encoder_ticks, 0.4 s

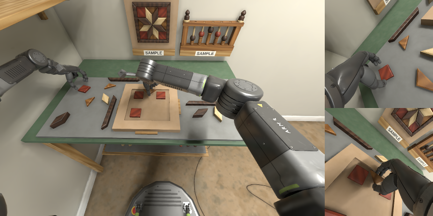R joints 84 2 -84 71 43 -78 72, 589 78 62, 0 0 -100, 100 0 0, 31, tips 15 23 124, 24 69 125, 7 69 125, -10 41 61, -22 40 55. L joints 91 52 -97 47 113 -49 -31, 642 472 62, 0 0 -100, -95 31 0, 56, tips 15 -11 124, 24 -82 126, 7 -82 125, -10 -40 66, -21 -39 60. Torso joints 255. Base. Head 1 47. Camera 109 4 518, 62 1 -78, 1 -100 0
2999,2070,1088,2859,2540,1156,2869,31,15,23,124,24,69,125,7,69,125,-10,41,61,-22,40,55,3085,2639,949,2580,3337,1492,1691,56,15,-11,124,24,-82,126,7,-82,125,-10,-40,66,-21,-39,60,255,0,0,2048,2057,2585

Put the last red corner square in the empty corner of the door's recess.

2985,2070,1080,2862,2528,1158,2876,16,16,29,124,24,66,125,7,67,124,-10,41,61,-21,40,55,3043,2629,965,2563,3346,1517,1669,56,15,-10,124,24,-83,126,7,-82,125,-10,-40,66,-22,-39,59,255,0,0,2048,2057,2585
